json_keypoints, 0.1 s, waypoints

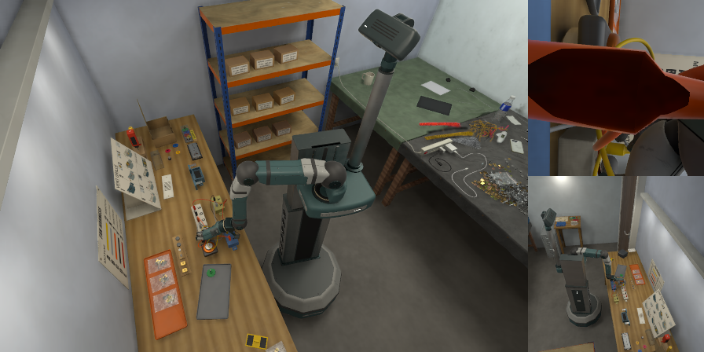R -51 -596 43, -58 -54 -60, 54 -82 22, 12, tips 18 28 107, 18 66 108, 6 44 71. Base. Camera 738 -422 1311, -65 13 -75, 20 98 0
{"arm": {"points": [19.2, -530.9, 115.7, -59.2, -583.2, 39.8, -42.2, -609.0, 46.6], "thumb": [17.9, 28.2, 106.8], "index": [17.6, 65.9, 108.0], "middle": [6.4, 43.7, 71.2]}, "base": [0.0, 0.0, 0.000]}

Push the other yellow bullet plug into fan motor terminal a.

{"arm": {"points": [18.9, -530.8, 115.6, -60.8, -581.2, 39.0, -40.7, -611.4, 47.0], "thumb": [16.9, 22.2, 106.5], "index": [16.5, 70.0, 107.7], "middle": [6.4, 43.9, 73.0]}, "base": [0.8, 0.0, 0.000]}
